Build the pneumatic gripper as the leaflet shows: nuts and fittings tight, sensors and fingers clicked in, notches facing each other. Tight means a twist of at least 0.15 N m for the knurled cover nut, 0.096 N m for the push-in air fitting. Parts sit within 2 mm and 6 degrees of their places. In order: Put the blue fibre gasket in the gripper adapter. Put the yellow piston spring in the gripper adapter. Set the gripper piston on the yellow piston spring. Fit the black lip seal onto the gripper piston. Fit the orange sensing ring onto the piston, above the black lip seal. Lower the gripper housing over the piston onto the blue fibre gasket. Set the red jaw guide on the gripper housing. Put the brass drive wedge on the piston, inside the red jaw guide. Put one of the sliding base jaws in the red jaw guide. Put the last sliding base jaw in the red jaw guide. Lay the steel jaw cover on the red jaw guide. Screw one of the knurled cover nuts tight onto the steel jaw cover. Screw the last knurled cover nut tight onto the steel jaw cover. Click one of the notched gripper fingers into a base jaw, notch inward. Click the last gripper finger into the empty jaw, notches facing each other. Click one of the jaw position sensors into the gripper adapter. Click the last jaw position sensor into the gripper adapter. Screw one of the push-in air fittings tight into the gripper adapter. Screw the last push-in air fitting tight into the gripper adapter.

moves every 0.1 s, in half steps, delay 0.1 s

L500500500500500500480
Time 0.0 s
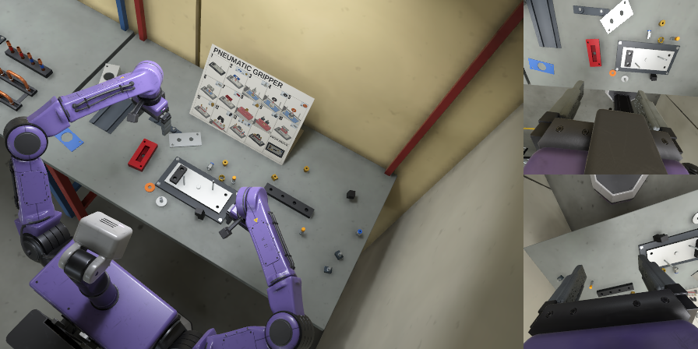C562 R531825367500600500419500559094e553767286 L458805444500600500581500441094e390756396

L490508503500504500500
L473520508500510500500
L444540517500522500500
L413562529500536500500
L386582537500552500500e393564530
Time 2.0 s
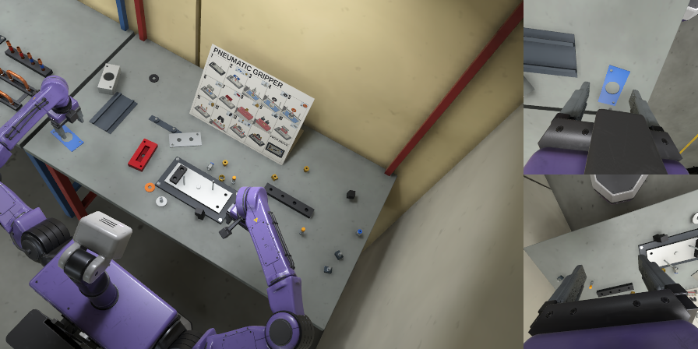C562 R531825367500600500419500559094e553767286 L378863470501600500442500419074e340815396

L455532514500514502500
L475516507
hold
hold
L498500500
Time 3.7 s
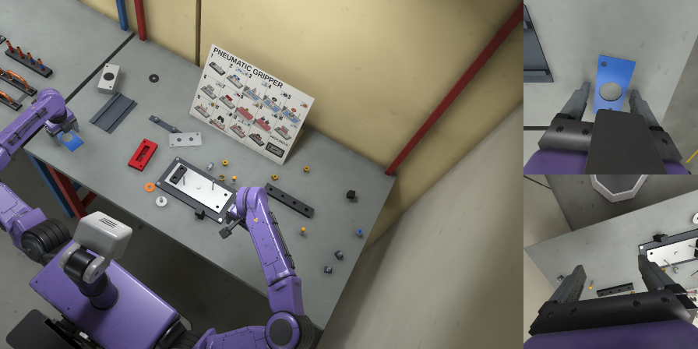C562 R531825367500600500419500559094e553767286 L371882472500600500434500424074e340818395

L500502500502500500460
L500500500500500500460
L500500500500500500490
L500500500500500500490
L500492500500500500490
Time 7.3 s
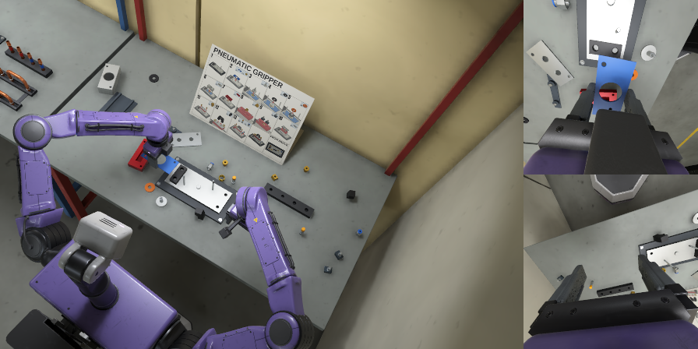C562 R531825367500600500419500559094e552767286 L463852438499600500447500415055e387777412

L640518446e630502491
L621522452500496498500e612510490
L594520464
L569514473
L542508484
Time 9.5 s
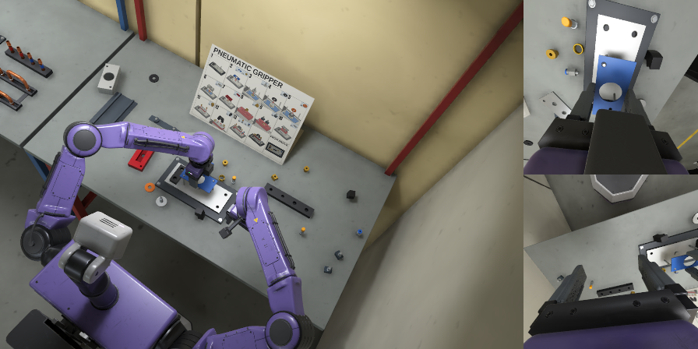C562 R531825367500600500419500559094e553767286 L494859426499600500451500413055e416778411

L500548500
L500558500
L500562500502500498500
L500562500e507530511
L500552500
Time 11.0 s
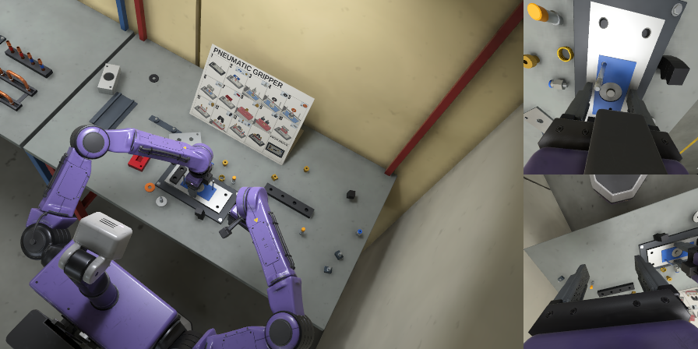C562 R532826367500600500421500561067e553767286 L494876426500600500451500413065e419786413

R546534528500602500476 L500498500500500500500
R550538530500622500500 L500482500
R550538532500632500500 L500456500
R548538530500636500500 L500418500
R546536528500638500500 L500388500e476454487
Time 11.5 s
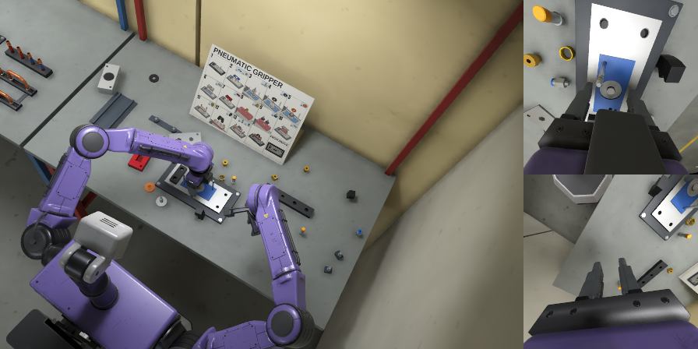C562 R540832373500600499478500598030e554769290 L494873426500600500451500413065e419785413

R544534527502638500500 L498378500
R543534525502638498500 L495384505
R544532527502638498500 L482408518
R544532527500638498500 L464434537
R544532527500640500500 L441466562
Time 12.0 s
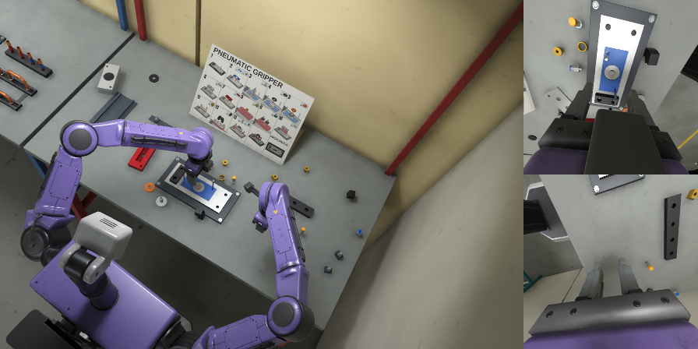C562 R549839378500600500564500577030e555772295 L493852427500600501451501413065e414776410

R542534527500640500500 L422492585e436514520
R542534527502638500500e498514529 L406516603e429528527
R544534529500638500500 L397530612e425538530
R548536530500638498500 L392540617500500500500
R550538532500638498500 L390546619
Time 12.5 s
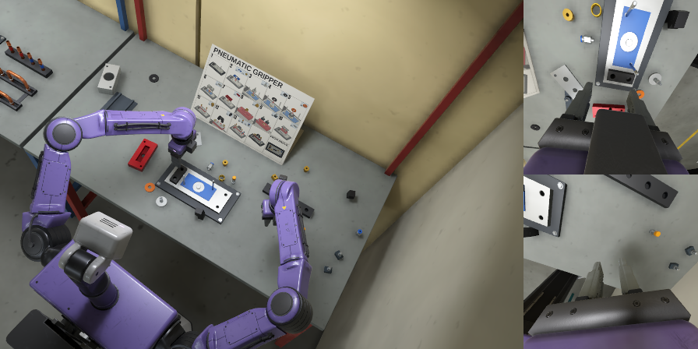C562 R557845383499600500600501497030e554775300 L478852444500600500451500413065e403778413

R550538530500628498500 L390552617
R548538528502614500500 L394552614
R542532525502586500500 L404546603e462544515
R535526520502560500500 L417540589e472542514
R522516513500534498500 L436530567
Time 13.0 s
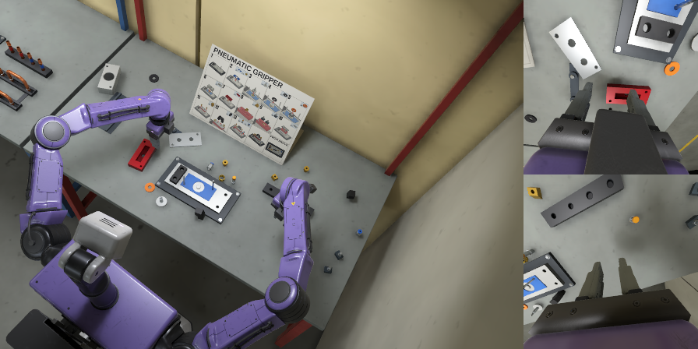C562 R566852389500600500570500429030e554779307 L458861465500600500451500413065e392786417

L454520548
L472512530
hold
hold
hold
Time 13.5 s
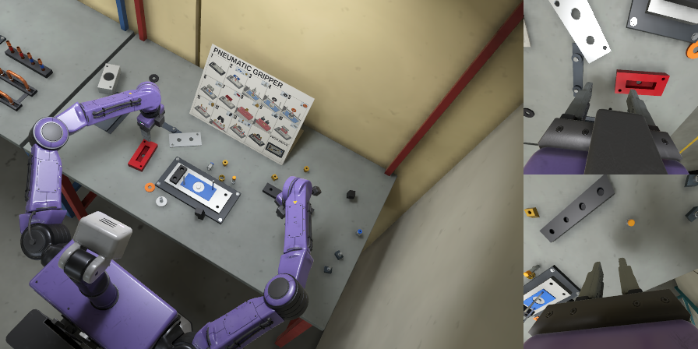C562 R568854390500600500562500422030e554781309 L450865473500600500451500413065e389790419

hold
B500500501
B500500508
B500500522
L498500500 B500500540
R496498502500500500500 L494500501 B500500554
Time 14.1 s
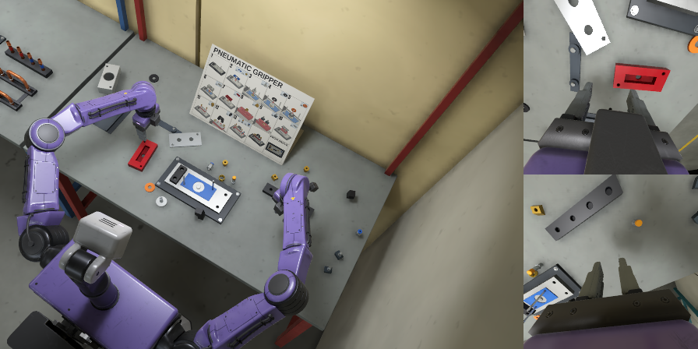C562 R565854395500600500565500424030e554781312 L444865473500600501454500411065e387790417

R495498505 L492502501 B500500565
L494500501 B500500571
B500500574
B500500572
B500500567
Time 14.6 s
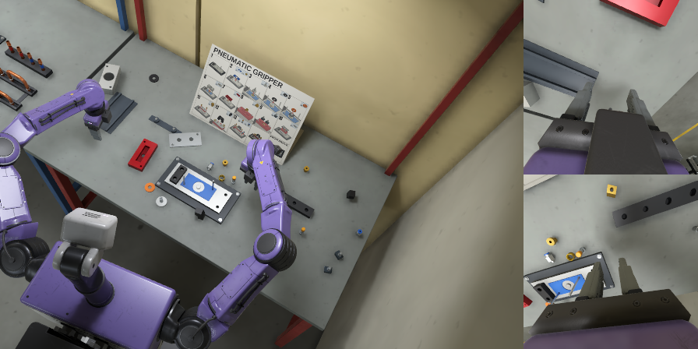C562 R537854423500600500582500442030e547781339 L401865470500600500477500403065e361790403

B500500557
B500500545
B500500529
R504500498 L506498499 B500500513
R506502497
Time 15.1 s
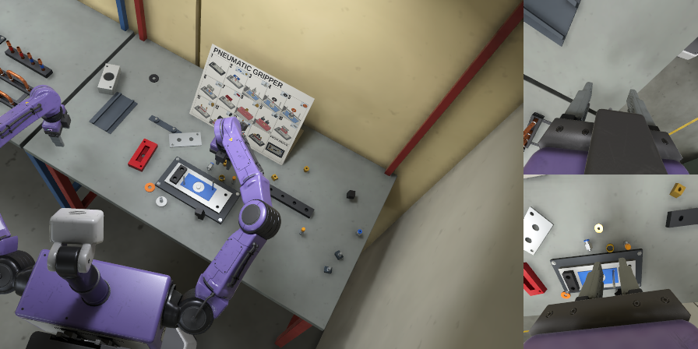C562 R515854438501600500590499456030e538781359 L373865462500600500493500400065e342790387

L506500501
hold
hold
hold
hold
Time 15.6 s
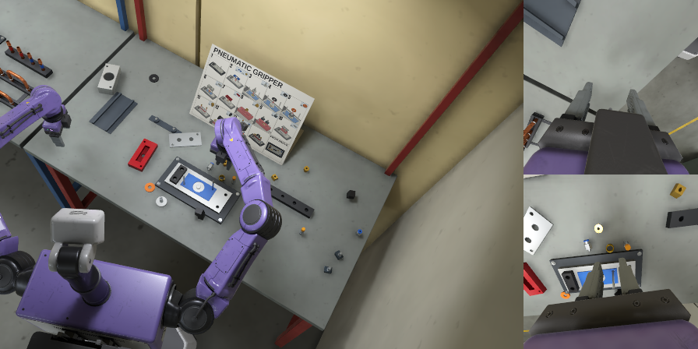C562 R516854438500600500590500456030e538781359 L374865462500600500493500400065e342790387

hold
R500518500
R500540502
R501570504
R501592506
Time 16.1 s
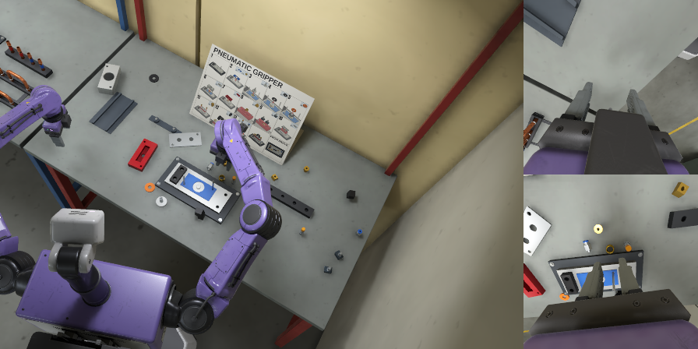C562 R516857438500600500590500456030e538782360 L374865462500600500493500400065e342790387

R501598506
R501594504
R498584500
R498574498
R500560498
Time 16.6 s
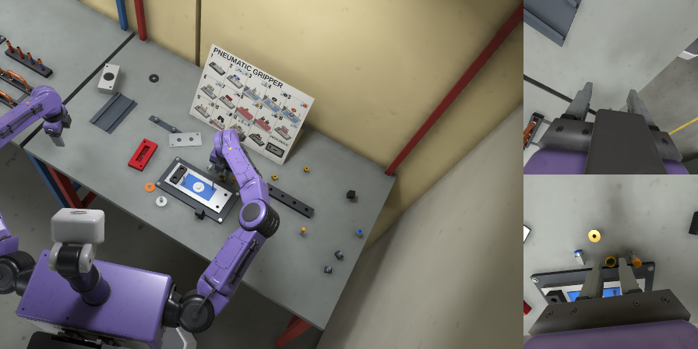C562 R516874439500600500590500456030e538790363 L374865463500600500493500400065e342790387

R500544500
R500526500
R500514500
hold
R500500500500500500470
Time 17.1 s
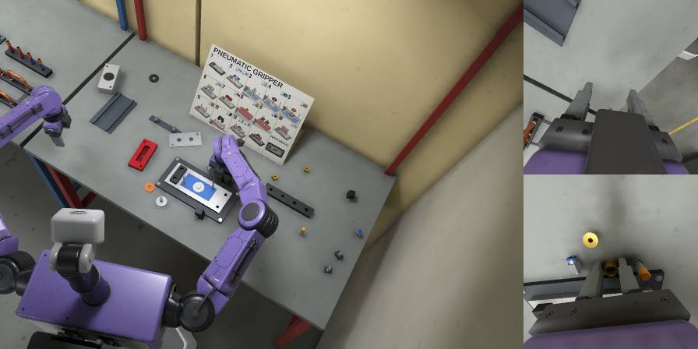C562 R516881439500600500590500456030e538794365 L374865463500600500493500400065e342790387

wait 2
R500500500
R500498500
R500486500
R500470500
R500448500
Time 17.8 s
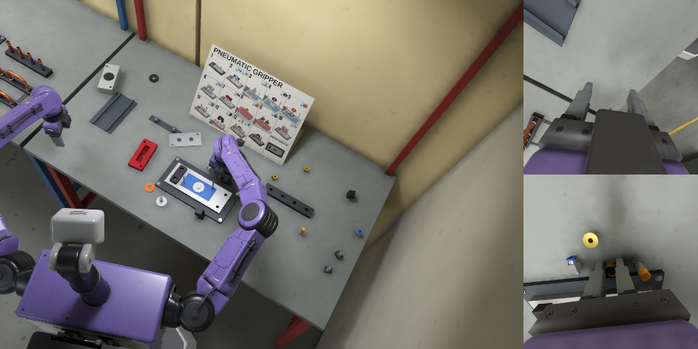C562 R516881439500600500590500456021e538794365 L374865463500600500493500400065e342790387

R500434500
R500434498
R500440498
R500460498
hold
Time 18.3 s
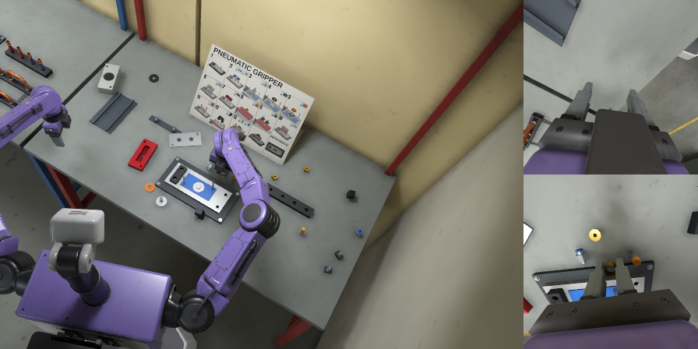C562 R516870439500600500590500456021e538789363 L374865462500600500493500400065e342790387

hold
hold
hold
R494486497500512500500
R487472490500530500500
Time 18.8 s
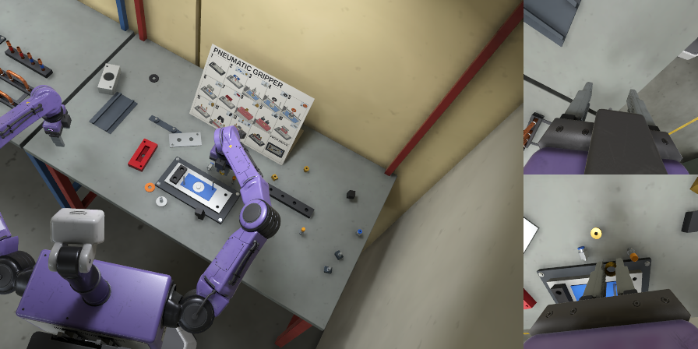C562 R516868439500600500590500456021e538788362 L374865463500600500493500400065e342790387

R476452483500558500500
R466438474500584500500
R458432469500604502500
R451434466500616502500e493450477
R445444461500622502500
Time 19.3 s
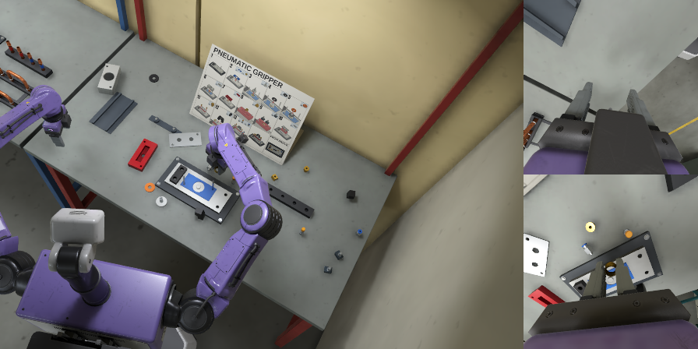C562 R510858435500600500562500422021e539782359 L374865462500600500493500400065e342790387

R438456458498624500500
R436472454498618500500
R436490454498610500500
R449518464498586500500
R467542476498562500500
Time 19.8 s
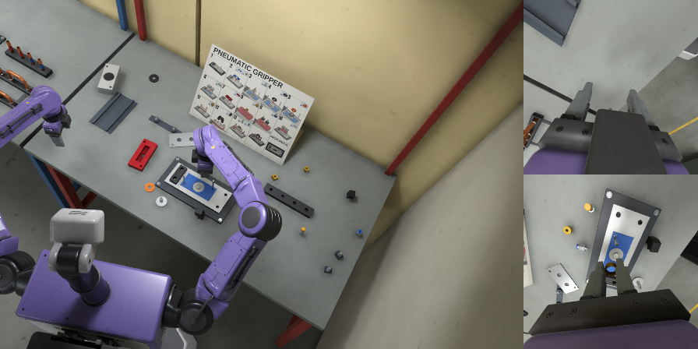C562 R499852427500600501490501401021e537774356 L374865462500600500493500400065e342791387

R482560486498538500500
R493568495
R498564498
R500554498
R500534500502500502500
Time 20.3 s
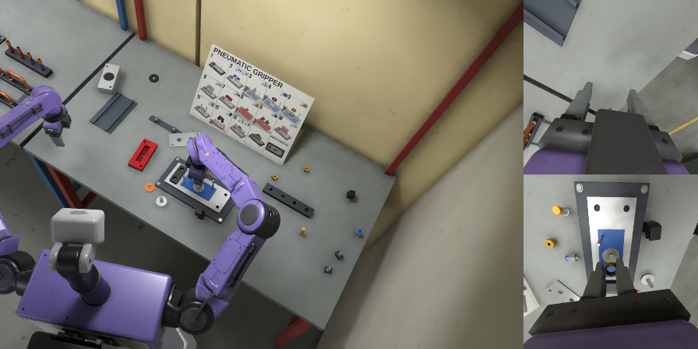C562 R496862425500600499469499405021e536777358 L374865463500600500493500400065e342791387

hold
R500506500
hold
hold
R500520500
R500536500
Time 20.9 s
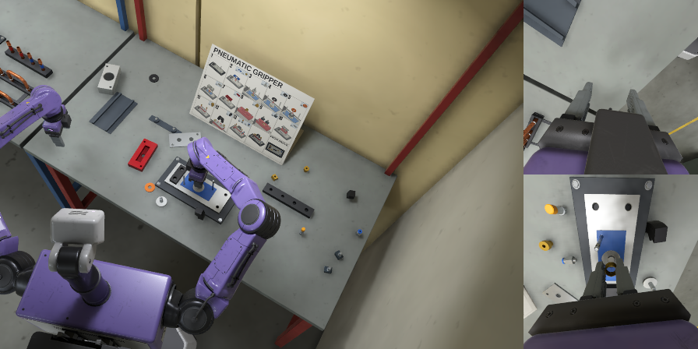C562 R496866425499600500469500405021e537779359 L374865462500600500493500400065e342791387

R500548500500500498500
R500548500
R500538500
R500528498
R500516498
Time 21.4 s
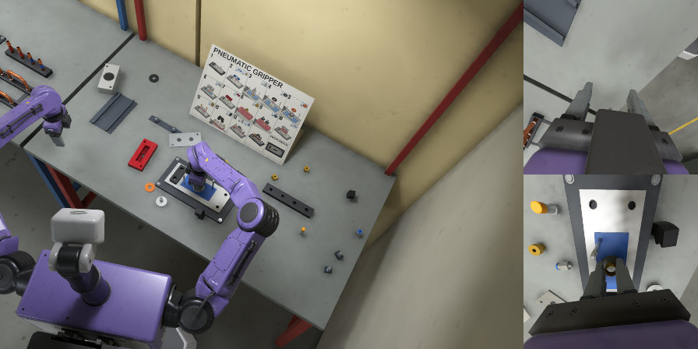C562 R496873425500600500469500405021e536782361 L374865463500600500493500400065e342791387

hold
R500504500
hold
hold
R500502500500500500510
hold
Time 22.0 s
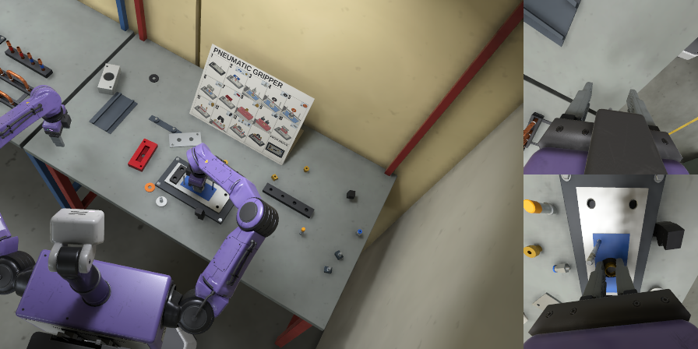C562 R495875425500600500469500405021e536783361 L374865462500600500493500400065e342791387

R500502500
hold
R500496498
R500480500
R500456500
R500422500
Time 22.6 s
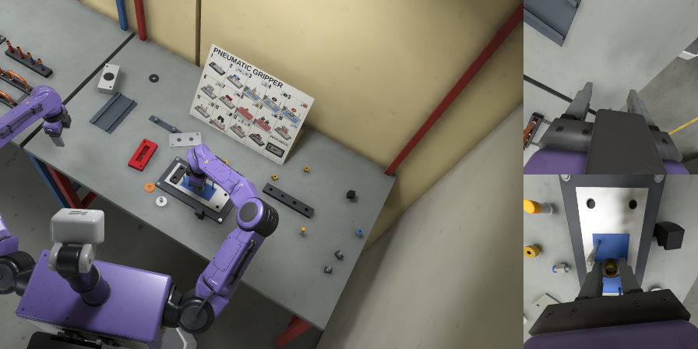C562 R495875425500600500469500405031e536783361 L374865462500600500493500400065e342791387

R498394500
R496384499500496500500
R491390495500492500500
R472414487498486500500
R449442478498480500500e477466491
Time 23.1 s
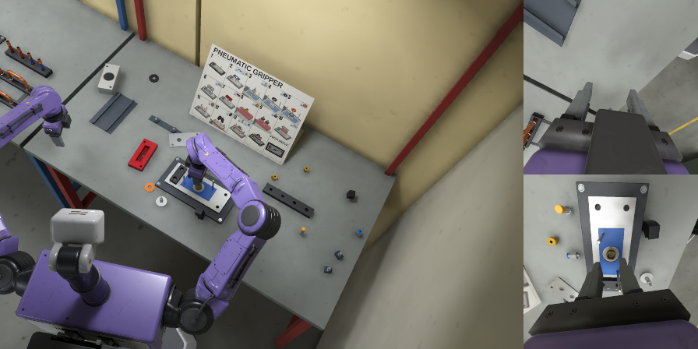C562 R495857425500600501470501405031e536776357 L374865462500600500493500400065e342791387

R417476466498472500500
R396502457500466500500
R381526451500460500500
R379540449500460500500
R393554455500464500500
